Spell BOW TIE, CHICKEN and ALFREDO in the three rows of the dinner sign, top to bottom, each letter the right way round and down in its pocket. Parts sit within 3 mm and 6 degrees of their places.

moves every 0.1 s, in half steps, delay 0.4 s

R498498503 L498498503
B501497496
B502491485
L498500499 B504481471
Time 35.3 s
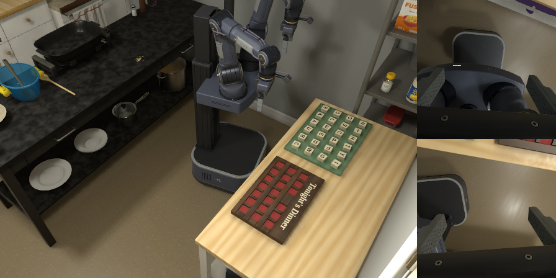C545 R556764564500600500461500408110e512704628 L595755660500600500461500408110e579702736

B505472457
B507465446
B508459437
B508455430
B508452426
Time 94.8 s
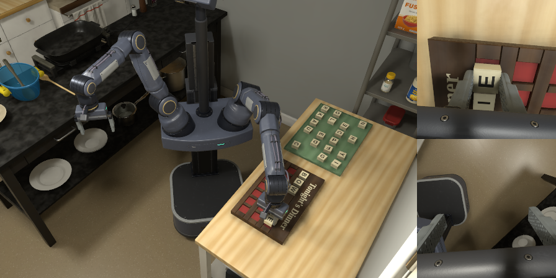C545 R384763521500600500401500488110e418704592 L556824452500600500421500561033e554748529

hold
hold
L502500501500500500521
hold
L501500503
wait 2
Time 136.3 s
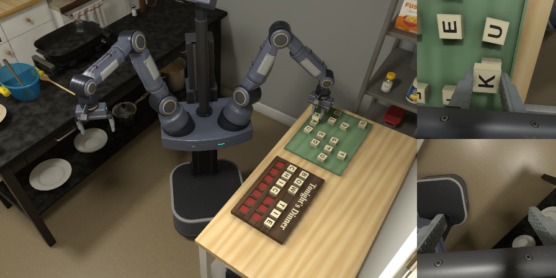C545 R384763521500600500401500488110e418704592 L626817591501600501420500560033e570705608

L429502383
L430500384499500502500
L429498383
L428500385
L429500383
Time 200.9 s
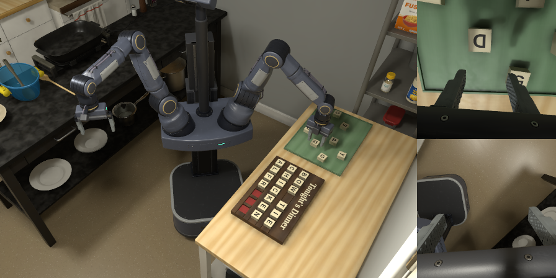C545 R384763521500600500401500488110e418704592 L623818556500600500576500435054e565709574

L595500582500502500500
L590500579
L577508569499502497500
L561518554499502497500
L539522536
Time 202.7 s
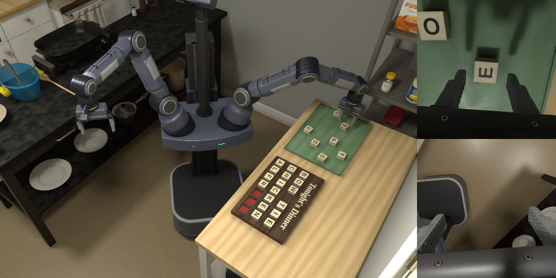C545 R384763521500600500401500488110e418704592 L667824592500600500574500432054e600730576

L498534503
L499534502
L499524502
hold
hold
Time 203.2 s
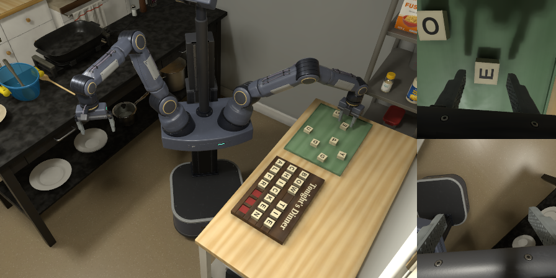C545 R384763521500600500401500488110e418704592 L667827592500600500574500432054e601732574

hold
L499500502500500500470
hold
hold
hold
hold
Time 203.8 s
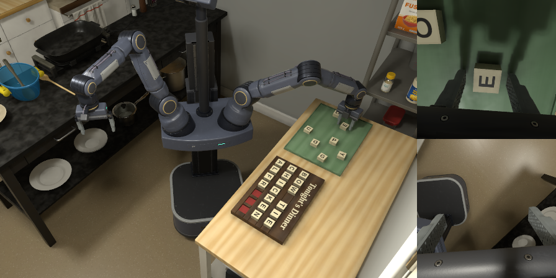C545 R384763521500600500401500488110e418704592 L667830592500600500574500432054e602733574

hold
hold
hold
L497486501
L497468501
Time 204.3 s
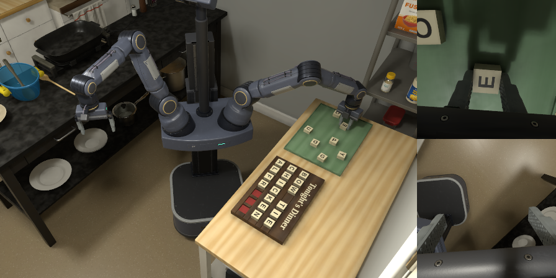C545 R384763521500600500401500488110e418704592 L667831592500600500574500432033e602733574

L486448489500510500500
L461434469500524500500
L435440446500540500500
L413468428500556500500
L406492421502566501500
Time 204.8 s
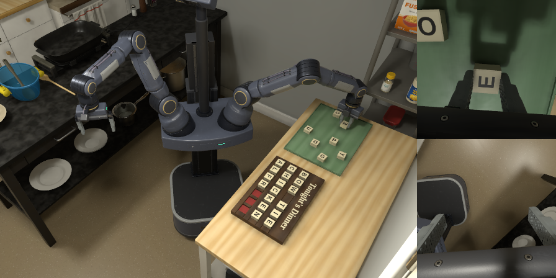C545 R384763521500600500401500488110e418704592 L667826592500600500573500432033e601732574

L402498416502572501500
L402498419499570502500
L401498417499572502500
L402498416499572502500
L405498418500570500500
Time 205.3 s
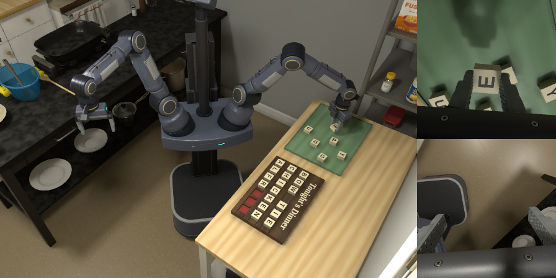C545 R384763521500600500401500488110e418704592 L646817575501600501533500406033e583716579

L402500419500572500500
L400500415499574502500
L402498416499572502500
L402498419500570500500
L402500419500572500500
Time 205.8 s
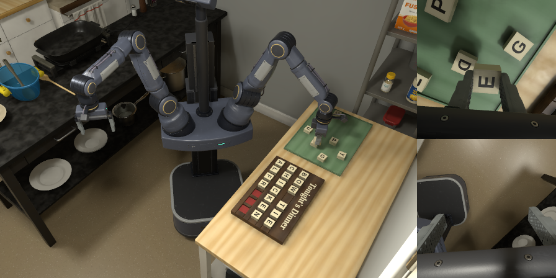C545 R384763521500600500401500488110e418704592 L620817552501600500466500406033e572708587

L401500417499572502500
L404498420499570502500e475506454
L405498418500572500500
L405500418500572500500
L404500420499570502500
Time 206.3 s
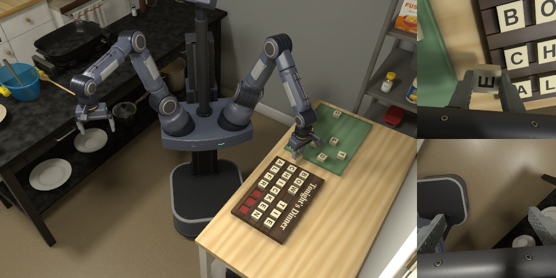C545 R384763521500600500401500488110e418704592 L590817527500600500411500455033e566707582

L404498420499570502500
L409498423499568502500
L416506430499564502500
L432518442499552502500
L452524459498536499500
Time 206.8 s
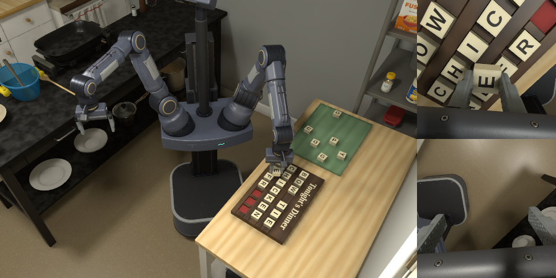C545 R384763521500600500401500488110e418704592 L566817507500600500401500514033e560710570

L473526476498522499500
L489518491
L498508499499502502500
L501500503
hold
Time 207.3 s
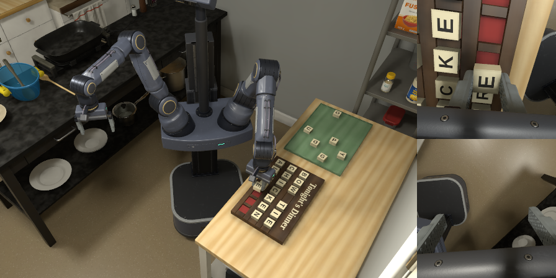C545 R384764521500600500401500488110e418704592 L547822491501600500420500560033e553717554

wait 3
L503500502
hold
hold
L501498503
hold
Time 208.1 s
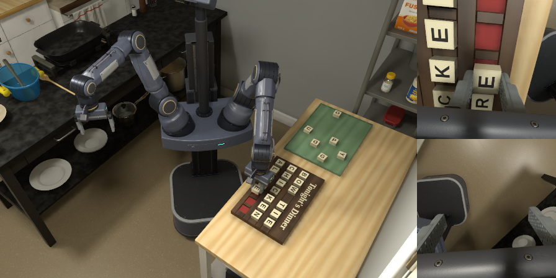C545 R384763521500600500401500488110e418704592 L546823491500600500420500561033e553718553

L501500503
L502510501
L502520501
L502524501
L502520501
L501510503
L501502503
hold
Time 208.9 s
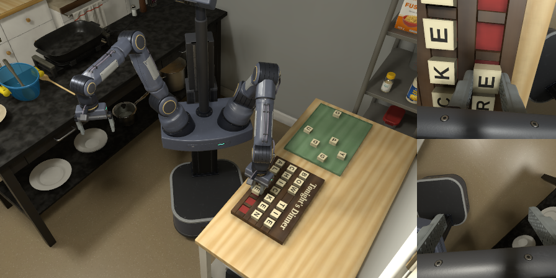C545 R384763521500600500401500488110e418704592 L547825491500600500420500561033e553719552

hold
L502500501500500500521
hold
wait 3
L501498503
hold
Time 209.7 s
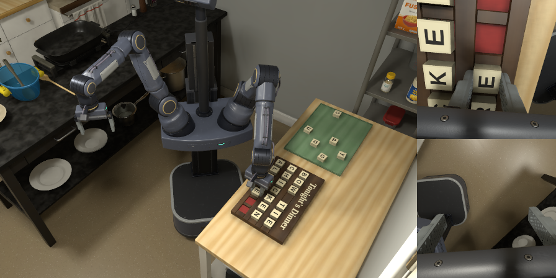C545 R384763521500600500401500488110e418704592 L547828491500600500420500561033e553720551

hold
hold
L502478504
L508458510500498500500
L536450534498486499500
L563458562500474500500
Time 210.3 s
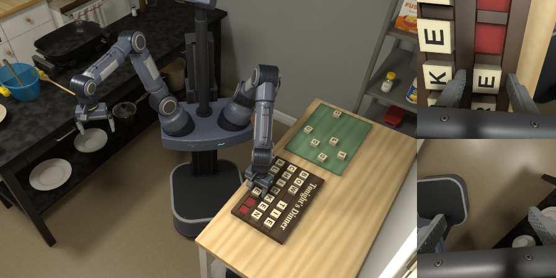C545 R384763521500600500401500488110e418704592 L547828491500600500420500561054e553720551

L582472581500460500500
L593490590500450500500
L596498592500444500500
L595500594500442500500
L593500593502442501500
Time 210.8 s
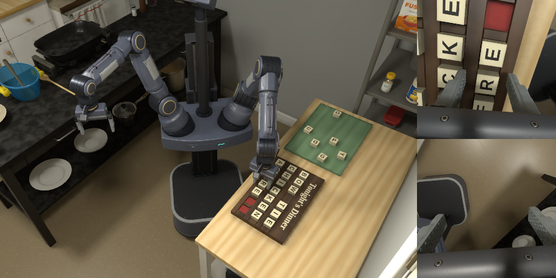C545 R384764521500600500401500488110e418704592 L554819497500600500415500553054e557714560

L593498593502442501500
L593498593500442500500
L595500594501442498500
L595500594501444498500
L591498592500444500500
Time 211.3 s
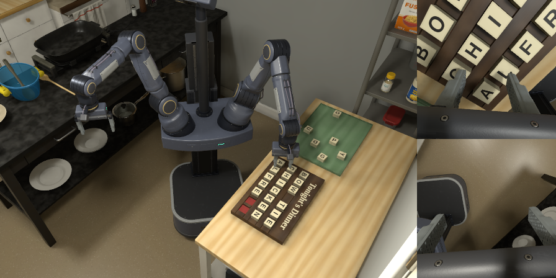C545 R384763521500600500401500488110e418704592 L582818524500600500400500498054e567707582

L591498592500444500500
L586502586503446499500
L576510575503452499500
L560518558501464498500e511508474
L541522540501476498500e512510470
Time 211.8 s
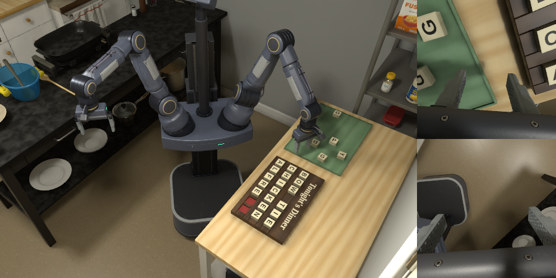C545 R384763521500600500401500488110e418704592 L605818546500600499413499451054e571706593

L521522520500488500500e511510474
L508514510e507506485
hold
hold
hold
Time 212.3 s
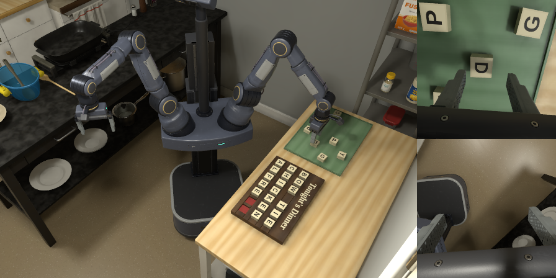C545 R384763521500600500401500488110e418704592 L623821563500600500438500422054e574708590

hold
hold
L498500499
hold
L497500501
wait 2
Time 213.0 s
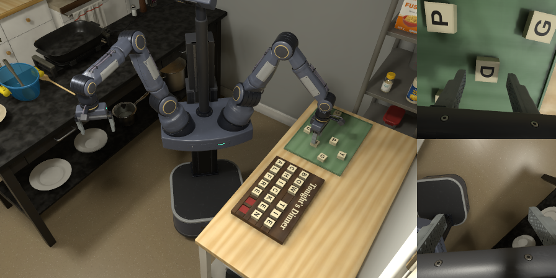C545 R384763521500600500401500488110e418704592 L624823564500600500439500421054e575709588

L501516503
L501532503
L499534502
L499522502
L501510503
hold
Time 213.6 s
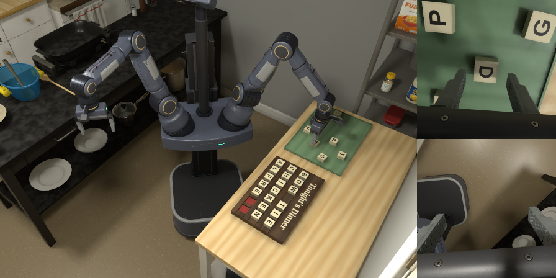C545 R384763521500600500401500488110e418704592 L624825564500600500439500421054e576709587

L499500502
hold
L499498502500500500470
hold
hold
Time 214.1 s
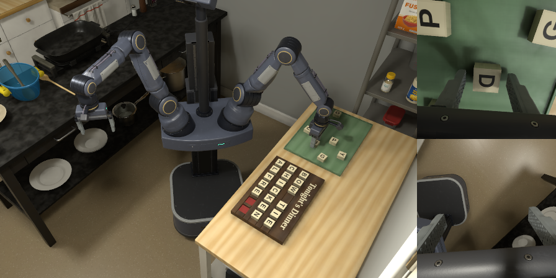C545 R384763521500600500401500488110e418704592 L624830564500600500439500421054e578712583

hold
hold
hold
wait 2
L499496502
L499478502
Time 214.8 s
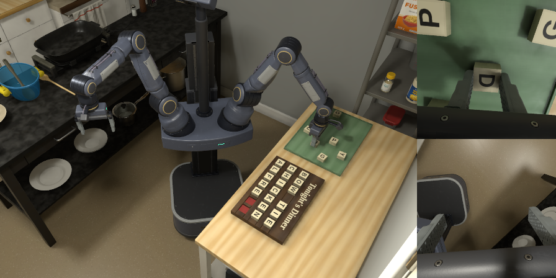C545 R384763521500600500401500488110e418704592 L624830564500600500439500421033e578711583

L495458497498498499500
L475440475498488499500
L449436450500478500500
L425456428502466501500
L413484416500456500500
L407498407500450500500
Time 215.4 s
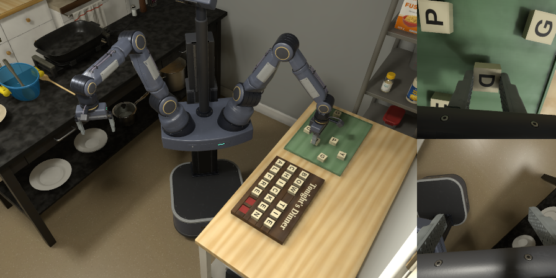C545 R384763521500600500401500488110e418704592 L623824563500600499440500420033e576709586

L405500406499448502500
L407498407499450502500
L409498408497450501500
L409500408497448501500
L407500410499448502500e433510430
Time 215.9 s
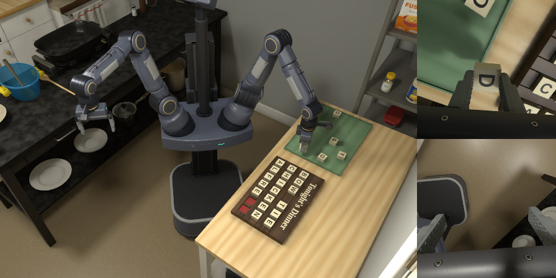C545 R384763521500600500401500488110e418704592 L599817539501600501479501402033e566706587

L405500406499448502500
L405498406497448501500
L409498408497448501500
L410498409499450502500
L410500409499450502500
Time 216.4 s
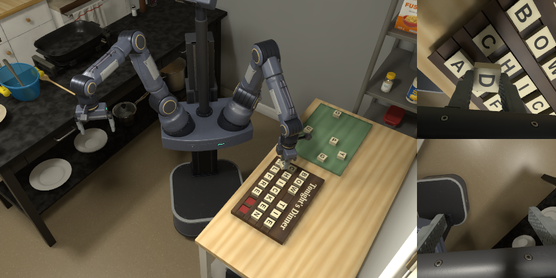C545 R384763521500600500401500488110e418704592 L576817517500600501521501402033e554707573

L416502415499452502500
L426512429497458501500
L440522442497466501500
L464526464499478502500
L485524482500490500500
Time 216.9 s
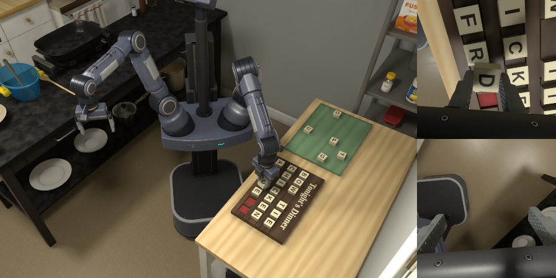C545 R384764521500600500401500488110e418704592 L550817492501600501564500423033e533715556

L498514496
hold
hold
hold
hold
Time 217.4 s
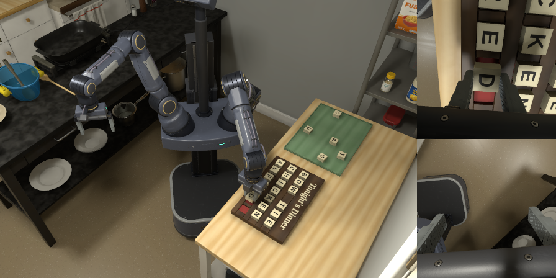C545 R384764521500600500401500488110e418704592 L539823480501600500579500439033e522726547

hold
L503498502
L505498503
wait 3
L502510501499498502500
L502522501
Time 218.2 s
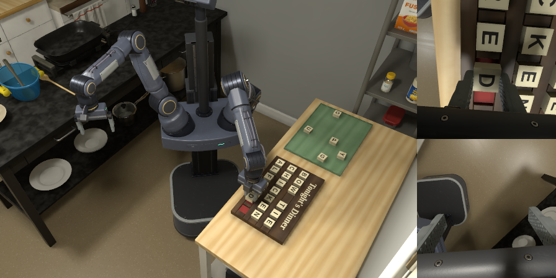C545 R384764521500600500401500488110e418704592 L539823481501600500579500439033e523725547

L502526501
L501520503
L501510503
hold
hold
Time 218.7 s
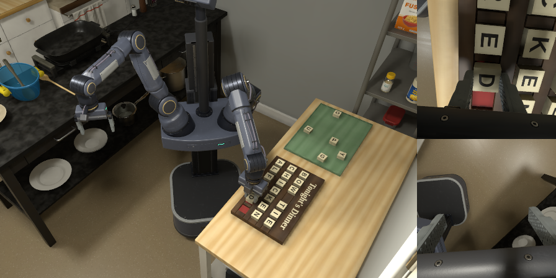C545 R384764521500600500401500488110e418704592 L539826481500600500580500440033e523726546

L501502503500500500521
hold
hold
hold
hold
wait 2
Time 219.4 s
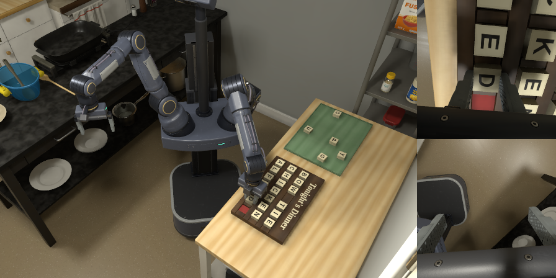C545 R384764521500600500401500488110e418704592 L539828481500600500580500439041e523727545

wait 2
L505478503
L510458511500502500500
L532450539500508500500
L561456568500514500500
L581474590500522500500
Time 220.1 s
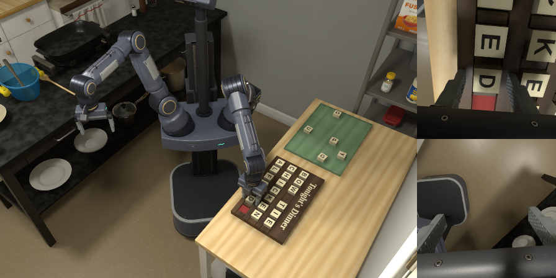C545 R384764521500600500401500488110e418704592 L539828481500600500580500439054e523727545

L591492601500530500500
L591498601501532498500
L589498600501532498500
L591500603500534500500
L593500604502534501500
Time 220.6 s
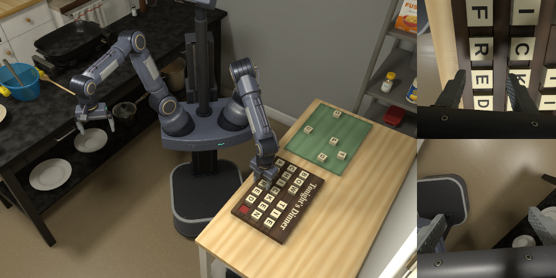C545 R384763521500600500401500488110e418704592 L553818496500600500571500429054e531716556

L593498604503534499500
L592498602501534498500
L590500602501534498500
L590500602501534498500
L591498601501534498500
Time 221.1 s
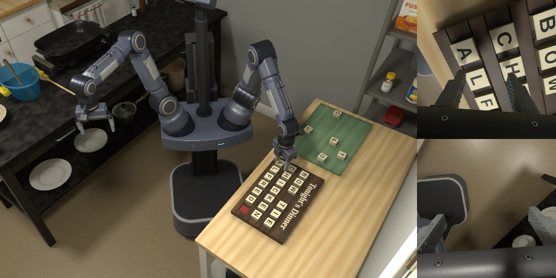C545 R384763521500600500401500488110e418704592 L581818526500600500542500409054e554706576

L591498601500532500500
L591498603503534499500
L591498601501534498500
L592500599501534498500
L591500601501532498500
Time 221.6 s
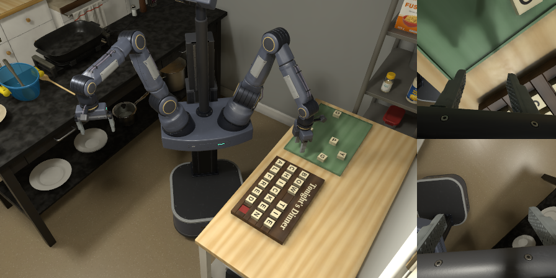C545 R384763521500600500401500488110e418704592 L603818550500600499514499401054e566705591

L591500603501534498500
L591498601501536498500
L592498602503536499500
L589500600502534501500
L586500600500534500500
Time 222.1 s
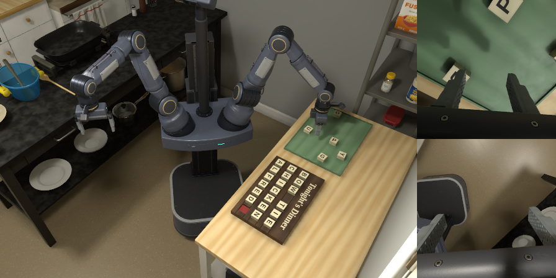C545 R384763521500600500401500488110e418704592 L628818577500600499484499401054e572706596

L580502594499532497500
L572510585501528498500
L558518569501522498500
L537522544501514498500
L516520524501508498500
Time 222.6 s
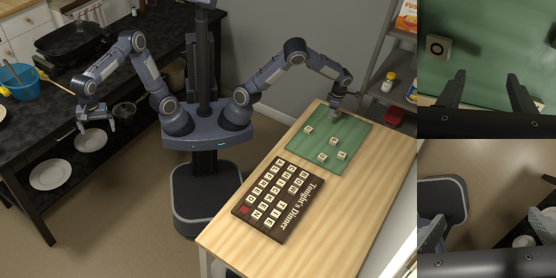C545 R384763521500600500401500488110e418704592 L652818603499600500453499412054e587715588

L505512508
hold
hold
hold
hold
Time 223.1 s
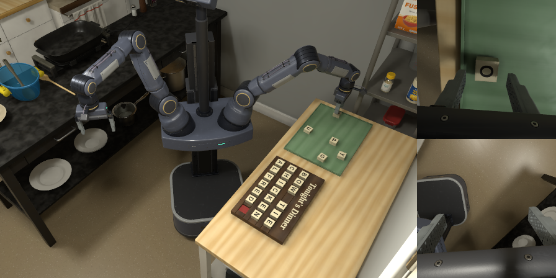C545 R384763521500600500401500488110e418704592 L664823616500600500440500420054e601726589

hold
L496500500
hold
L497498501
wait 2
L499518502
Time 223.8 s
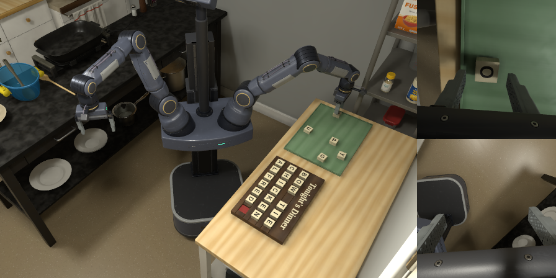C545 R384763521500600500401500488110e418704592 L664823615500600500440500420054e601726589

L499534502
L497534501
L497522501
L497512501
hold
hold
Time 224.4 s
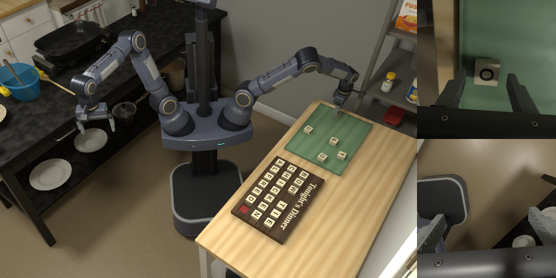C545 R384763521500600500401500488110e418704592 L663827616500600500440500420054e602728589

hold
L499498502500500500470
hold
L499498502
hold
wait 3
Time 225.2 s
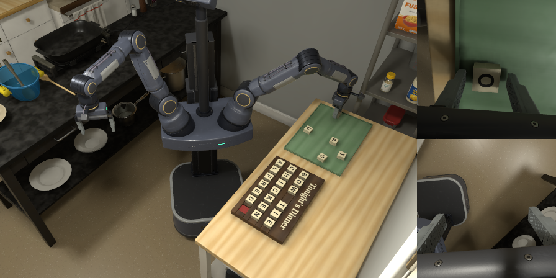C545 R384763521500600500401500488110e418704592 L663830616500600500440500420054e604729589

hold
L499486502
L499466502e488488497
L486448484500496500500e469470493
L462436455498490499500e443448493
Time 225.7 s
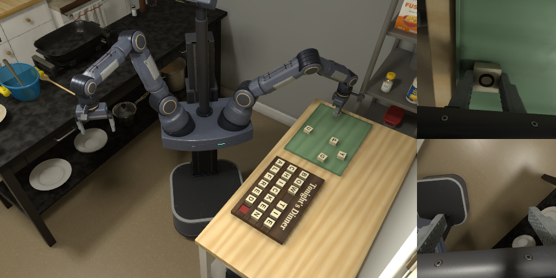C545 R384763521500600500401500488110e418704592 L663830616500600500440500420033e604729589

L436444432500482500500
L418468412499474502500
L411490400499470502500
L409500399499470502500
L408500398499470502500
